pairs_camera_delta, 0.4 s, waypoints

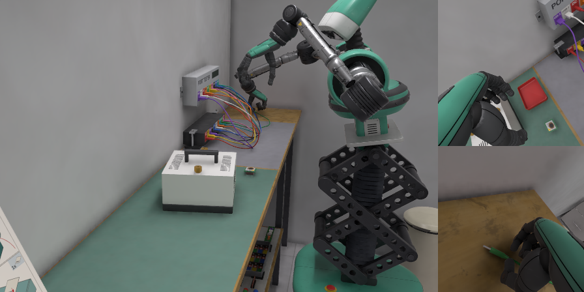R 192 -176 2306, -8 90 44, 93 -9 36, 5, tips 18 33 107, 18 61 107, 6 43 74, -10 40 66, -21 39 60. L 123 -205 1410, -1 95 30, 98 8 -21, 61, tips 15 -9 125, 21 -85 126, 4 -85 125, -12 -86 122, -27 -87 110. Base. Camera 538, 1 -95 -30

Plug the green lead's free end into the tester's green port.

R: position x=+0 y=+16 z=+6 rotation rx=+0.0 ry=-2.1 rz=-0.7 grip=-1 thumb thumb_x=+0 thumb_y=+0 thumb_z=+1 index index_x=+0 index_y=+0 index_z=+0 middle middle_x=+0 middle_y=+0 middle_z=+0 ring ring_x=+0 ring_y=+0 ring_z=+0 little little_x=+0 little_y=+0 little_z=+0 | L: position x=+0 y=+0 z=+0 grip=+1 thumb thumb_x=+0 thumb_y=+0 thumb_z=+0 index index_x=+0 index_y=+1 index_z=+0 middle middle_x=+0 middle_y=+0 middle_z=+0 ring ring_x=+0 ring_y=+0 ring_z=+0 little little_x=+0 little_y=+0 little_z=+0 | base forward=+0 left=+0 turn_left=+0.0
